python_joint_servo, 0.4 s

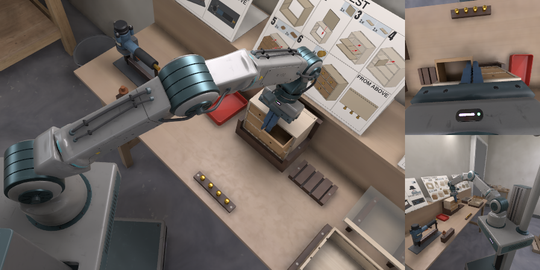R joints 72 57 19 61 -21 83 -9, 303 -542 177, -24 24 -94, 69 72 0, 3. Torso joints 605. Base. Camera -240 -341 1030, 51 -2 -86, 4 -100 4
arm.servo_j([1.265, 1.002, 0.326, 1.070, -0.366, 1.455, -0.165])
arm.gripper.move(0.003)
torso.move(0.605)
base.move(0.000, 0.000, 0.000)

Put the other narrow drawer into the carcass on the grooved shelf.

arm.servo_j([1.256, 1.018, 0.325, 1.036, -0.366, 1.470, -0.167])
arm.gripper.move(0.013)
